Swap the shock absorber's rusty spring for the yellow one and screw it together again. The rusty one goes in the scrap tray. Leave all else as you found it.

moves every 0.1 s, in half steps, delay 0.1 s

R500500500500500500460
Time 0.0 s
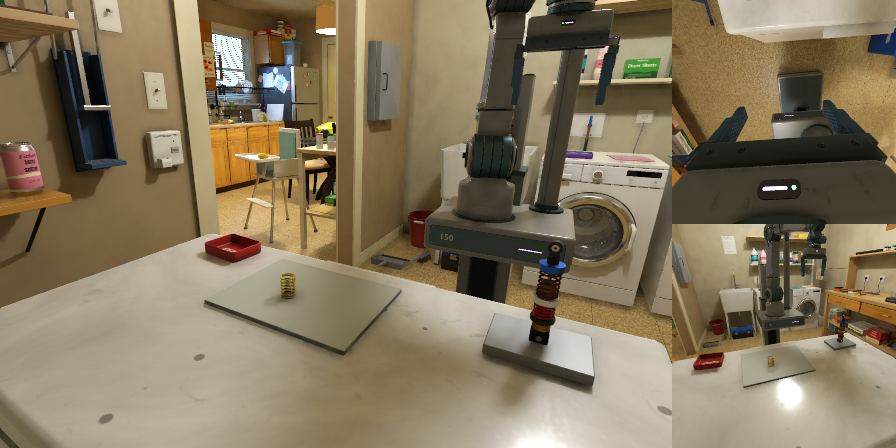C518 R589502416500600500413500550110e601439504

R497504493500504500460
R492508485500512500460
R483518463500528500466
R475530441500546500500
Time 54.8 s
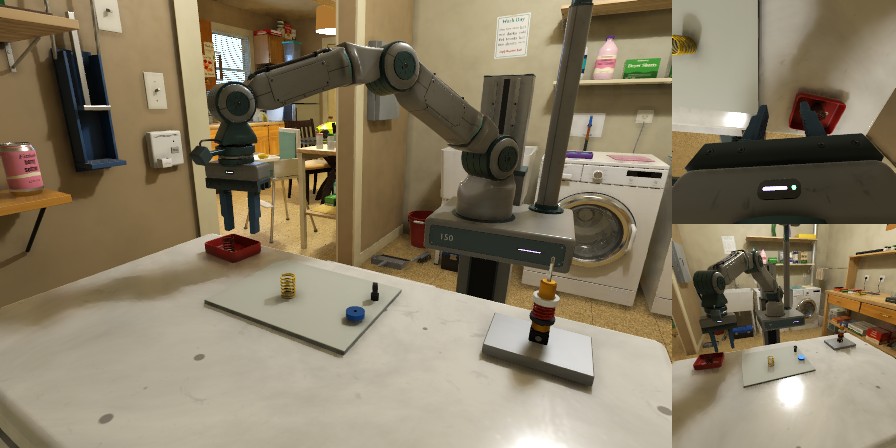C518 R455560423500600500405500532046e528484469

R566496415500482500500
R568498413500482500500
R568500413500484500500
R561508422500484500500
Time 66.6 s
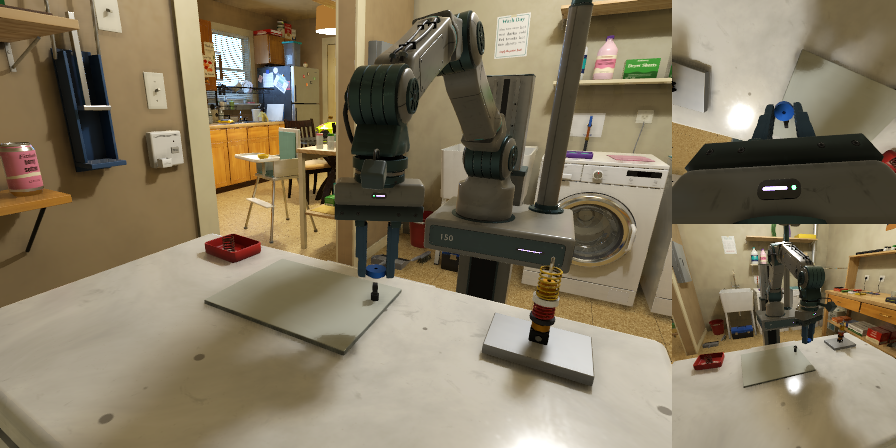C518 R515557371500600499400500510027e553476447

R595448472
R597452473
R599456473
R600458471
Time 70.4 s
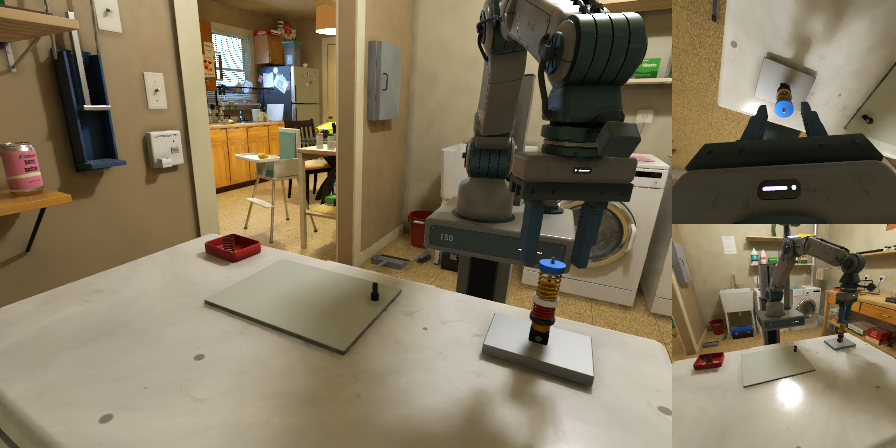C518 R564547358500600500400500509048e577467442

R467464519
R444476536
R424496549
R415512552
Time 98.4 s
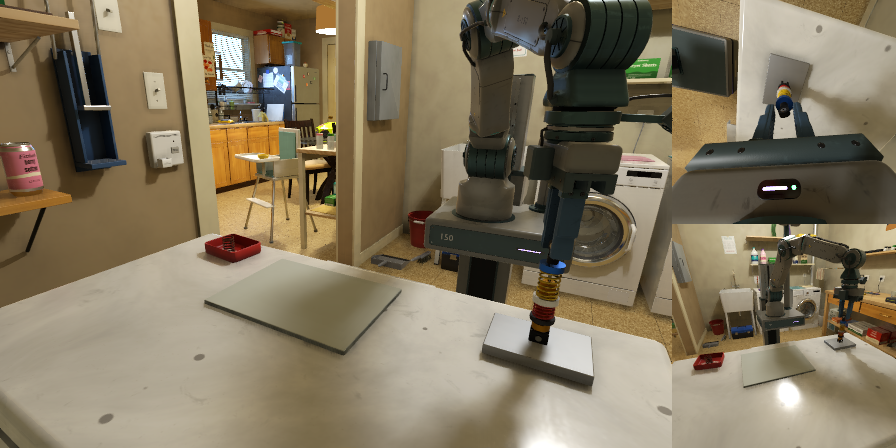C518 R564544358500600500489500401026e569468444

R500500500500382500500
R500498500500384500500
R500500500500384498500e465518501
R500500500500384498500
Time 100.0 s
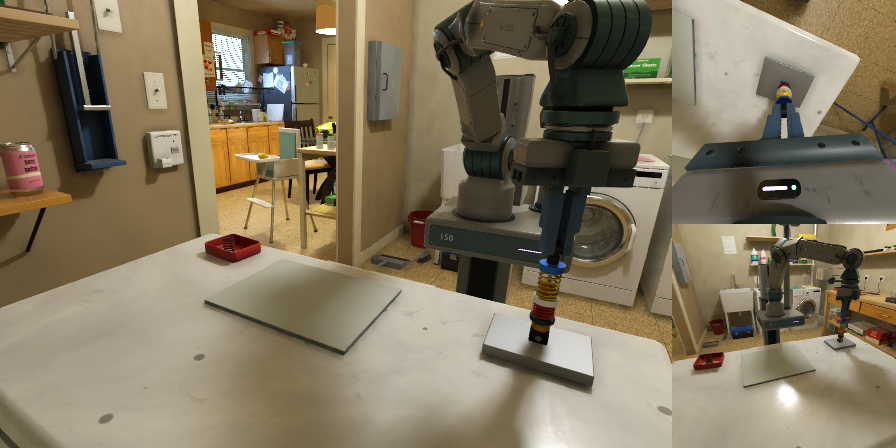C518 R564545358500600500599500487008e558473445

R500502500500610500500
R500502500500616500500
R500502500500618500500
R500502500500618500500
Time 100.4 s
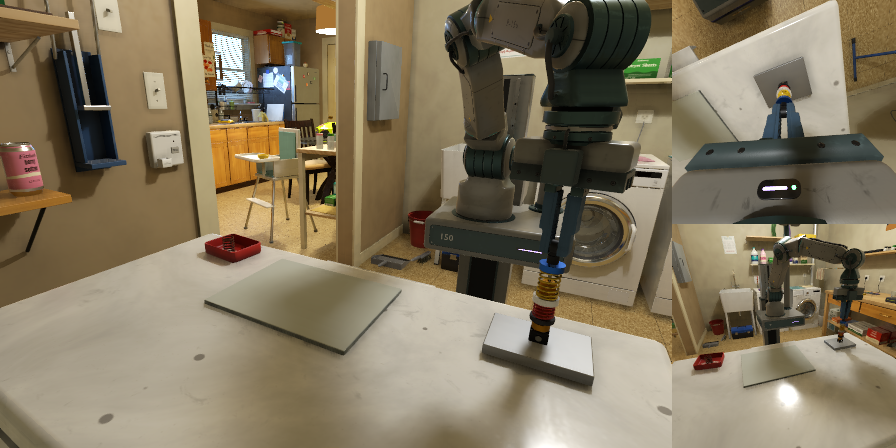C518 R564545358500600500562500421008e562471445

R500502500500616500500
R500502500500616500500
R500502500500616500500
R500502502502616500500
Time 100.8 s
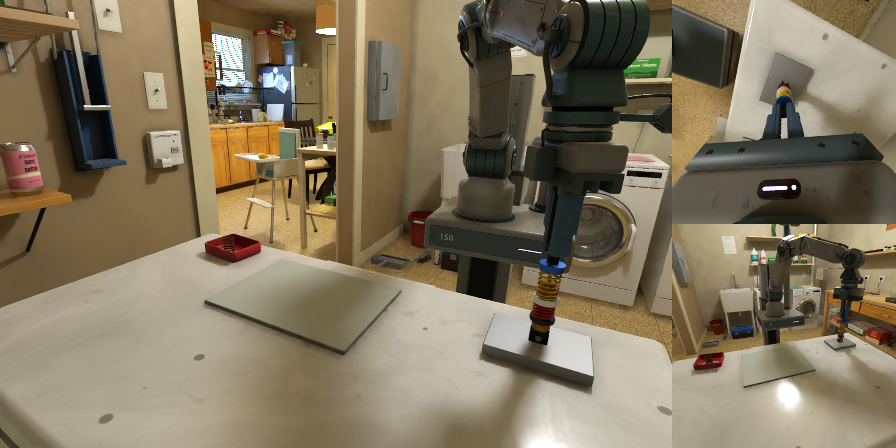C518 R564545358500600499483499401008e568468445

R500502502502616500500
R500502502502618500500
R500502502500618500500
R500502502500616500500
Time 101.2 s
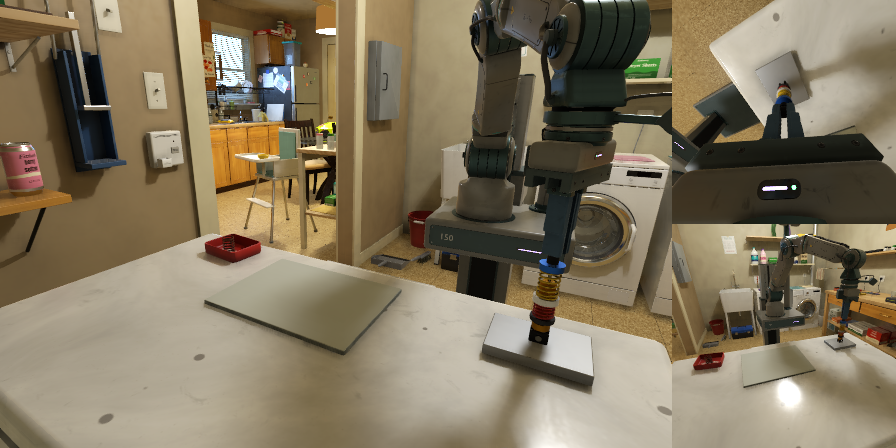C518 R564545358500600500415500447008e574467444

R500502502502616500500
R502502502502616500500
R502502502502616500500
R502502502500616500500
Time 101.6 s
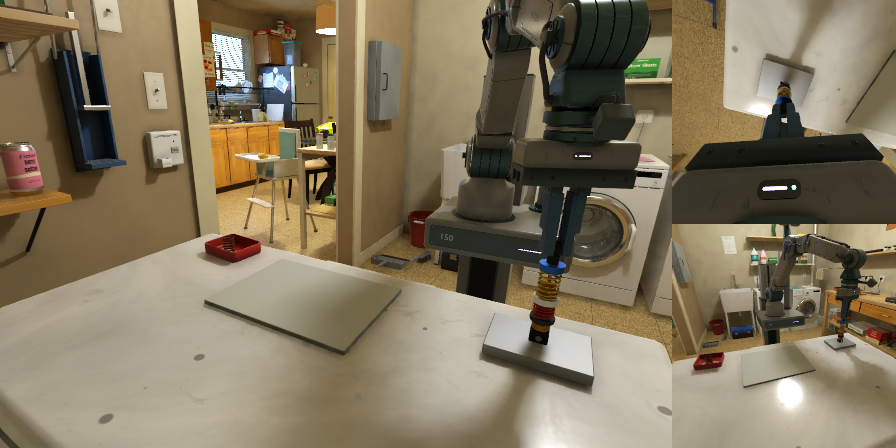C518 R564545358500600500404500527008e579466442

R502500502500618500500
R502502502500618500500
R502502502500616500500e517500495
R502500502500616500500
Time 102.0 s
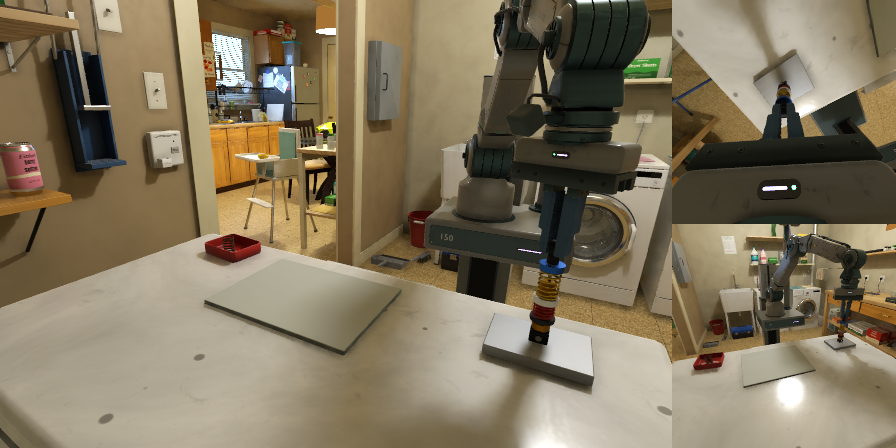C518 R564545358500600499456500590008e584466441

R502500502500616500500
R502500502500616500500
R502500500500616500500
R502500500500618500500
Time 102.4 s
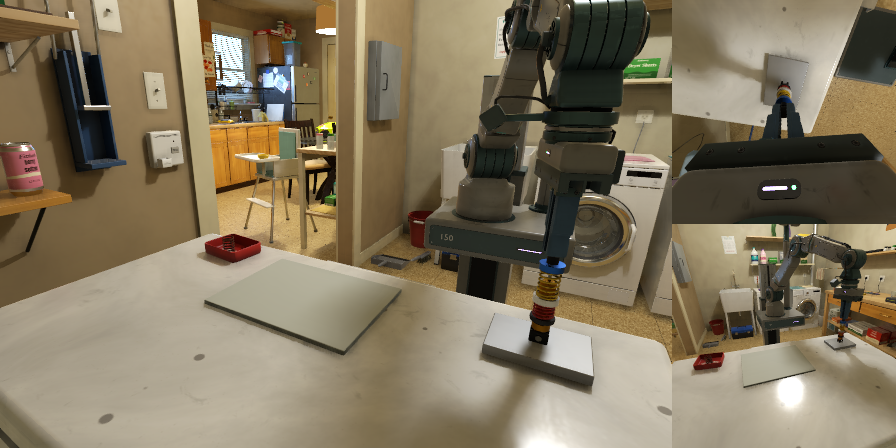C518 R564545358500600500536500593008e589466440

R502500500500618500500
R502500500500616500500
R502500500500604500500
R502500500500590500500
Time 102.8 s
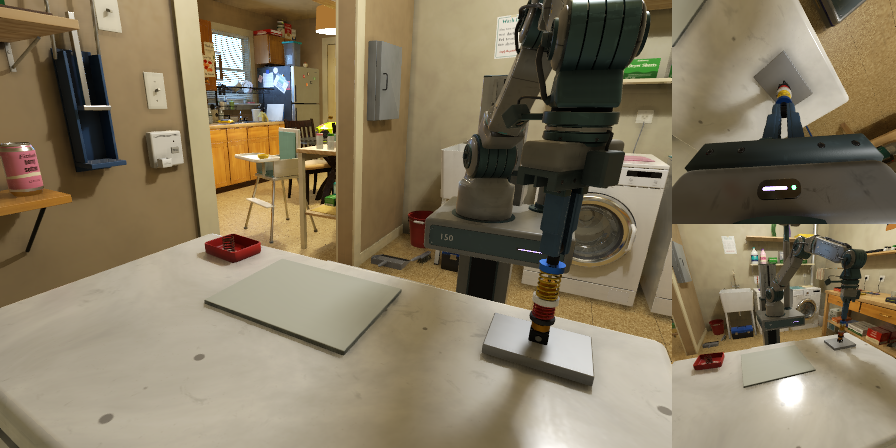C518 R564545358500600500593500536008e594467439

R502500500500568500500
R500500500500546500518
R500500500500524500500
R500500500500510500500
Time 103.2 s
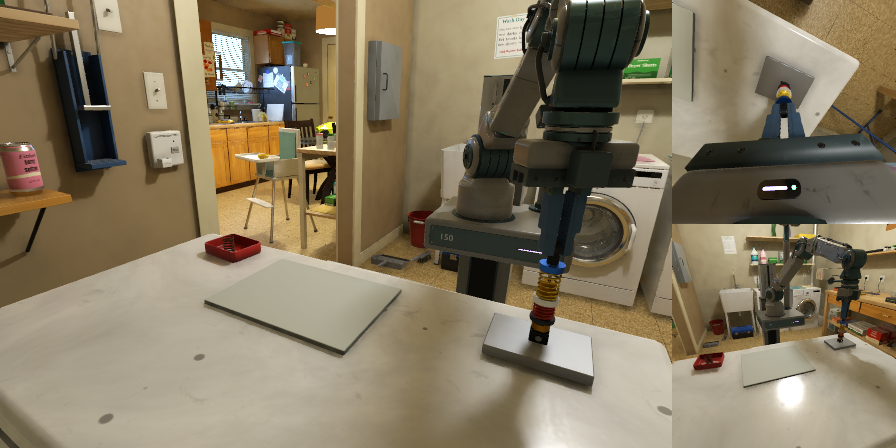C518 R564545358500600500600500493024e597467438

hold
R500500500500494500500
R500500500500460500500
R500500500500420500500
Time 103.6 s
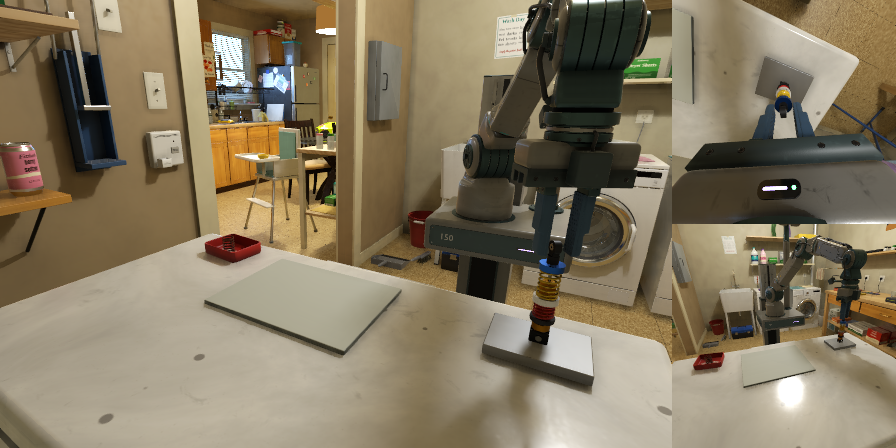C518 R565545358500600500600500495026e597468437

R498500502500396500500
R500500502500390500500
R500500500500390500500
R500500500500390500500
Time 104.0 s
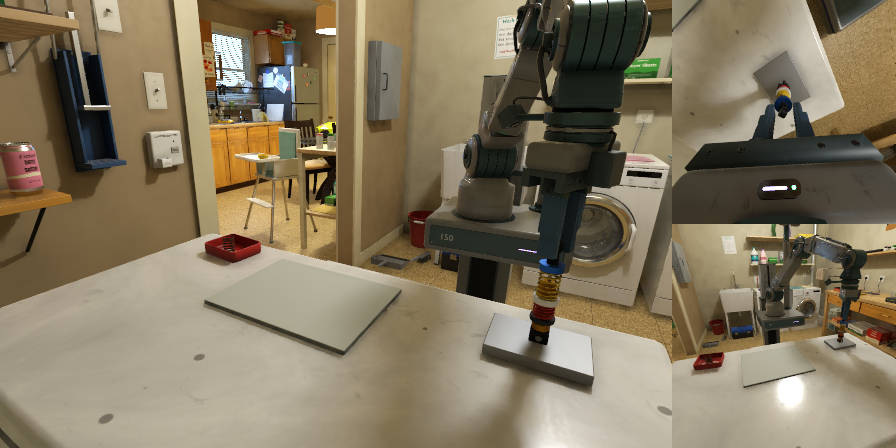C518 R565545358500600500578500562026e593466439

R500500500500390500500
R500500500500390500500
R500498500500390500500
R500498500500392500500
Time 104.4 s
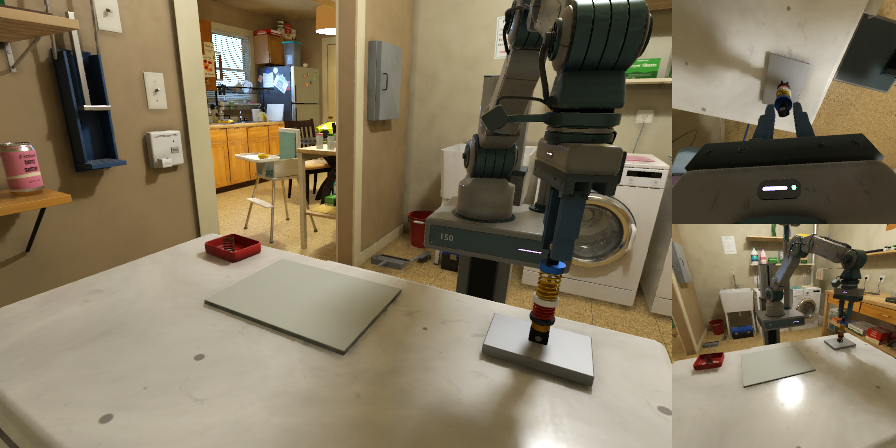C518 R564545358500600500511500599026e589466440

R500500500502392500500
R500500500502390500500
R500500500500390498500
R498498502500390498500
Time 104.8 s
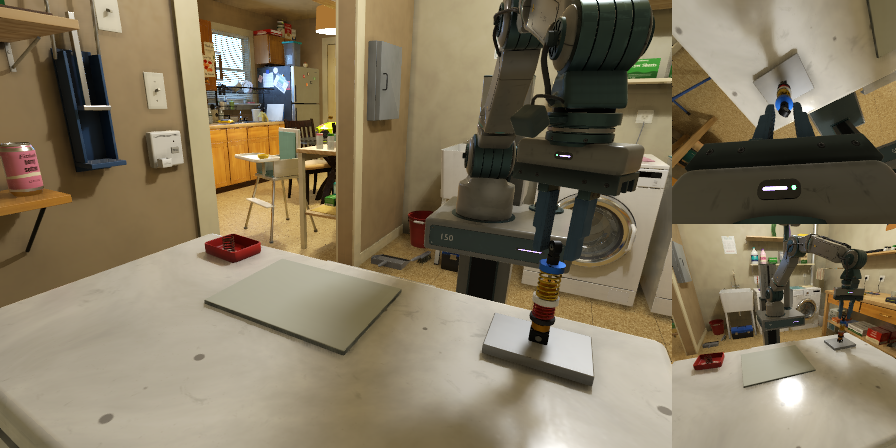C518 R565545358500600500437500578026e584466441

R500500502500390500500
R500500500500396500500
R500500500500430500500
R498500500500470500500
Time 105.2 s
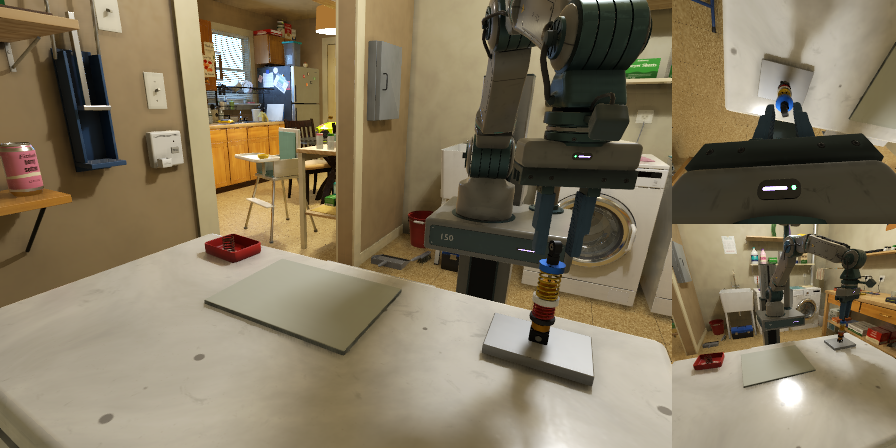C518 R564545358500600500401500515026e579466443

hold
hold
R500500500500502500474
hold
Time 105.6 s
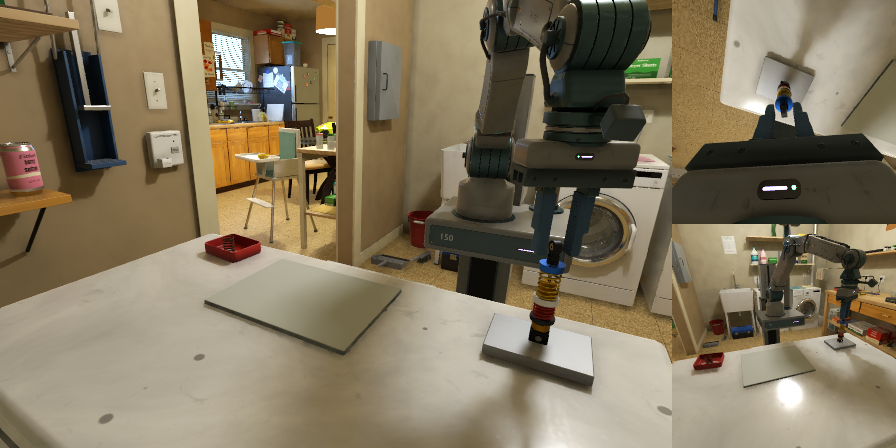C518 R564545358500600500400500509025e578466443

hold
hold
R502500500500504500500
R502500500500534500500
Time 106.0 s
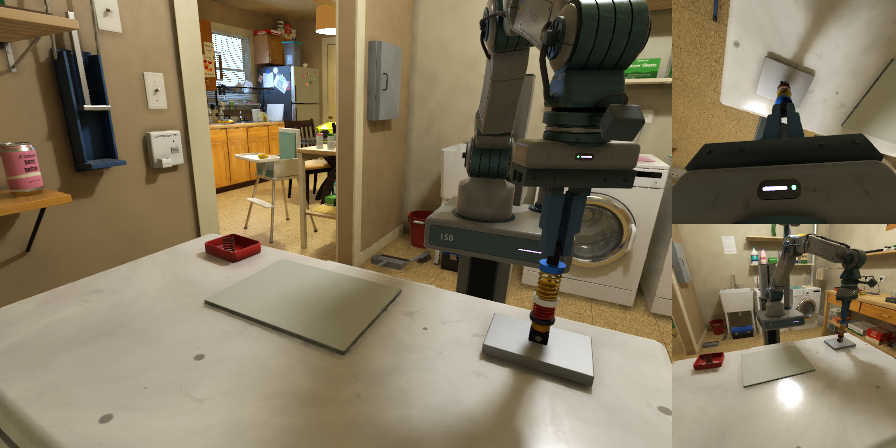C518 R564545358500600500400500509008e578466443

R502500500500570500500
R500500500500592500500
R500500500500598500500
R500500500500598500500
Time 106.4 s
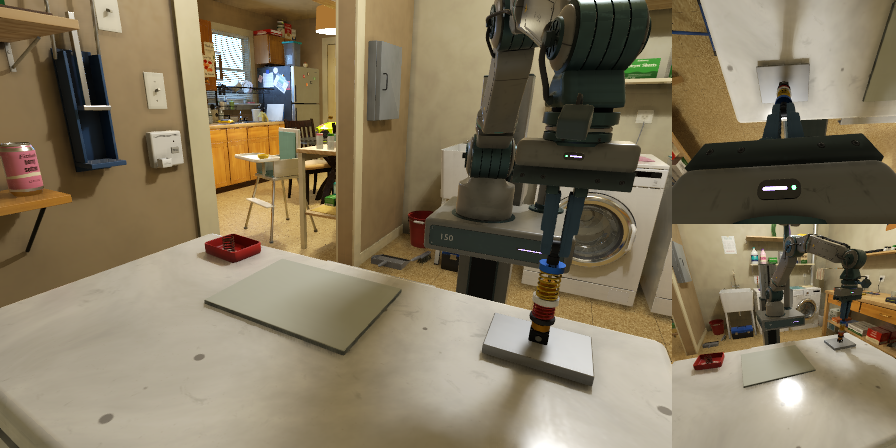C518 R564545358500600500417500556008e581466442

R500500500500598500500
R500500500500598500500
R500500500500596500500
R500500500500592500500
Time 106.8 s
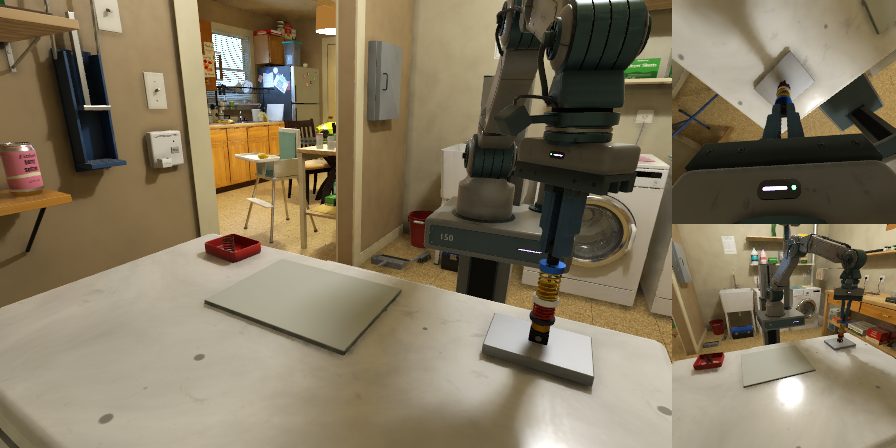C518 R564545358500600500473500596008e585466441

R500500500500586500500
R500500502500576500500
R500500502500562502500
R500500502500542502500
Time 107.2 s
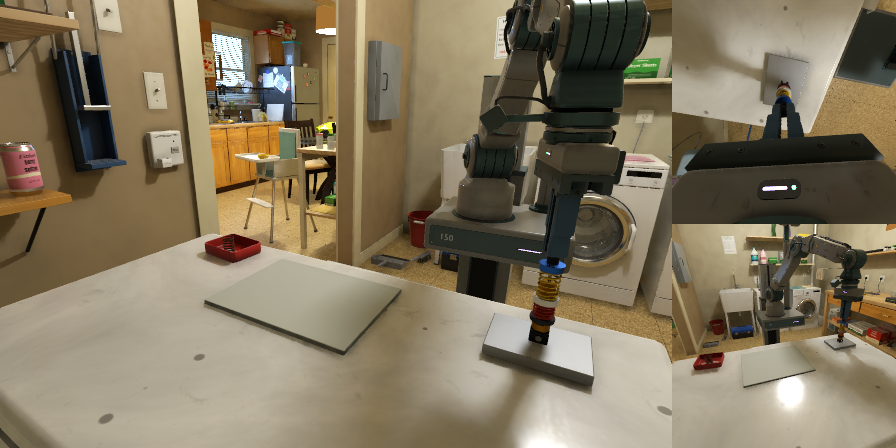C518 R564545358500600500530500595008e589466440

R500500502500524500500
R500500502500514500500
R500500502500512500500
R500500502502512500500
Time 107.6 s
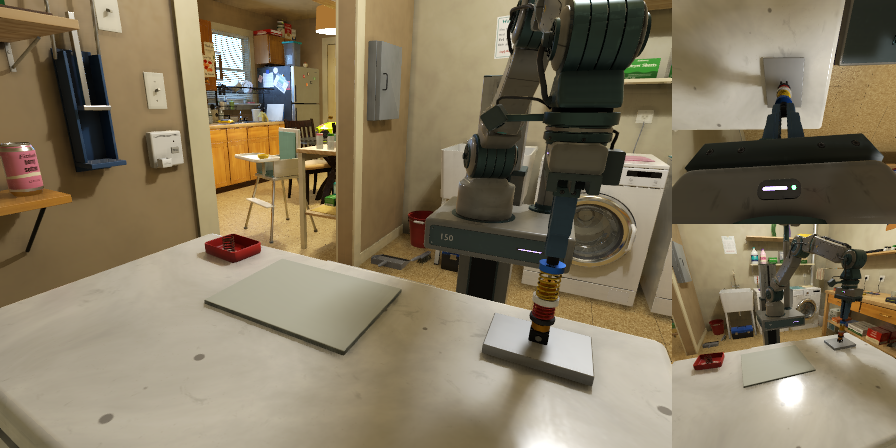C518 R564545358500600499546500589008e590466440

R500500500500500500500
hold
hold
hold
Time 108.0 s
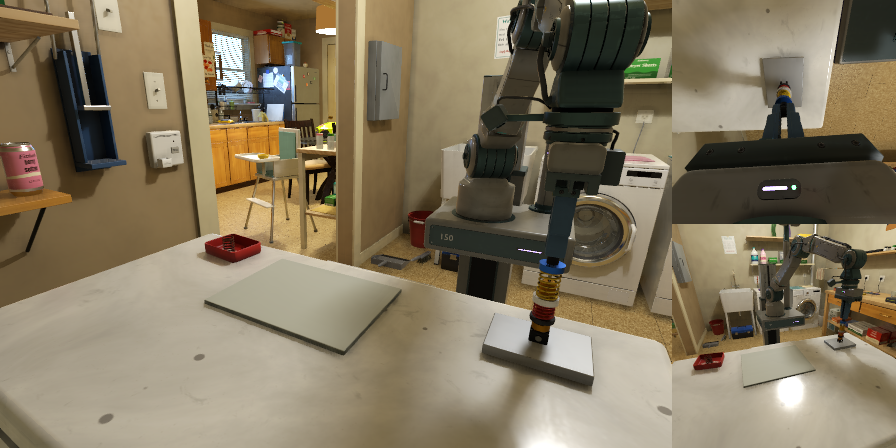C518 R564545358500600500547500588008e591466440

hold
R500500500500498500532
hold
hold
hold
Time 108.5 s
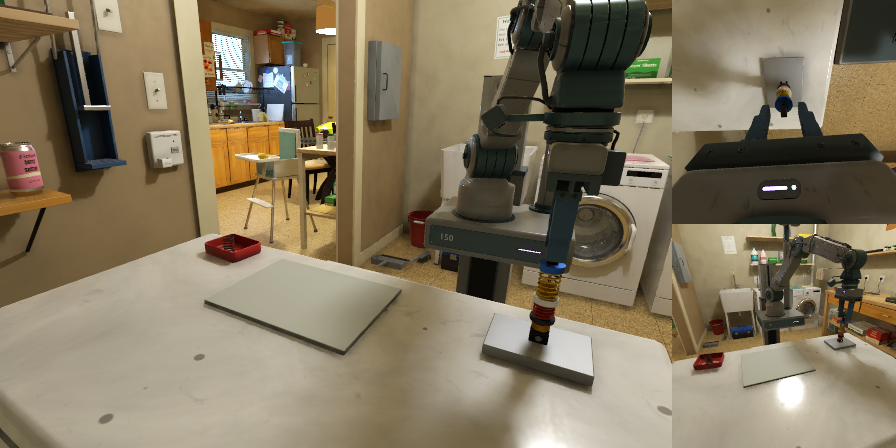C518 R564545358500600500546500589040e591466440

R500498502500500500540
R500492502
R500484500
R500468500
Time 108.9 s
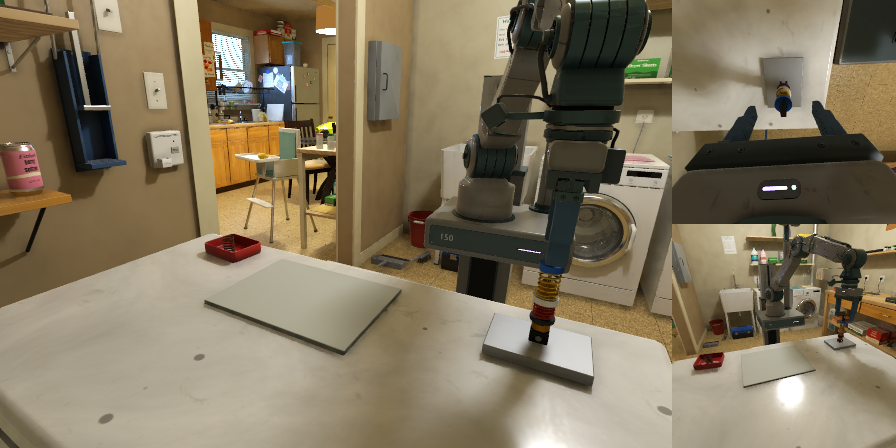C518 R564544358500600500546500589080e591466440

R500450500
R500438500
R498438502
R498450502
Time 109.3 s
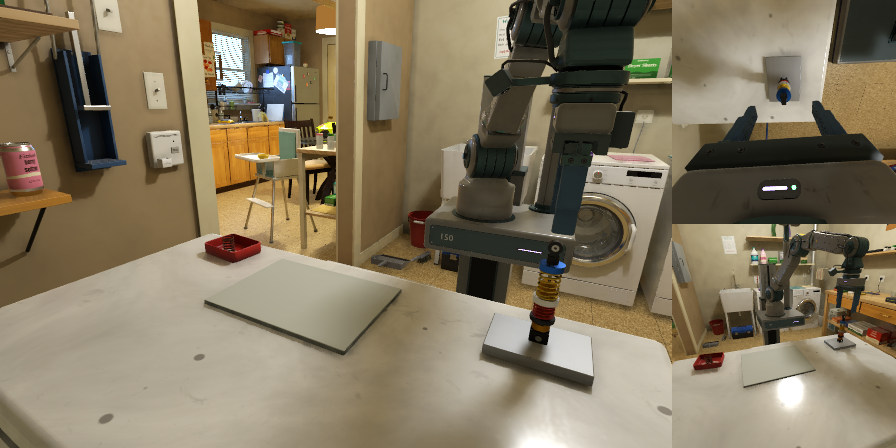C518 R565533358500600499546500589080e591464441

R500466500
R502482500
hold
R500498500
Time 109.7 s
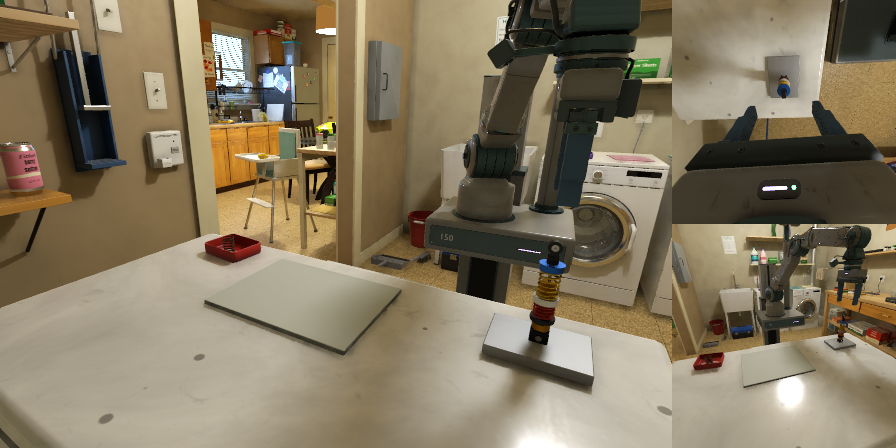C518 R564527358500600500546500589080e590464442

hold
hold
hold
hold
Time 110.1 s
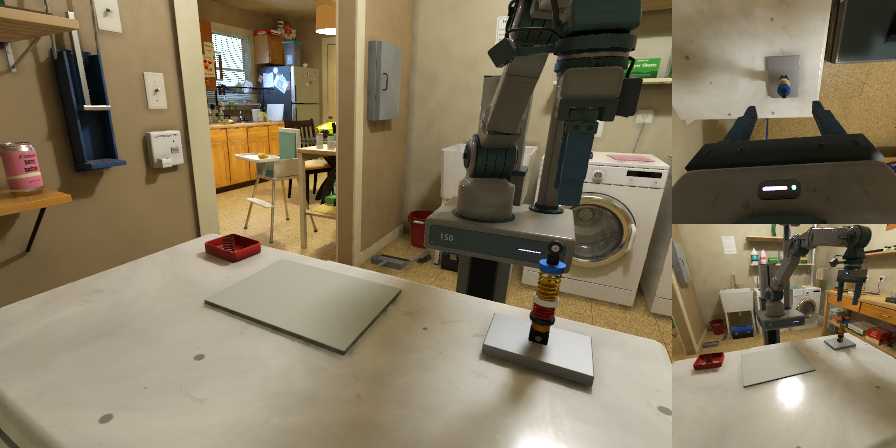C518 R564527358500600500546500589080e590464442

hold
hold
hold
hold
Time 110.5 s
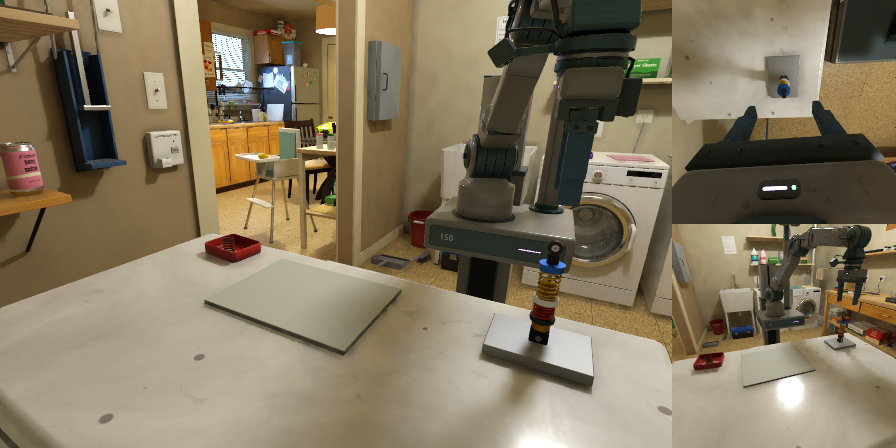C518 R564527358500600500546500589080e590464442

done
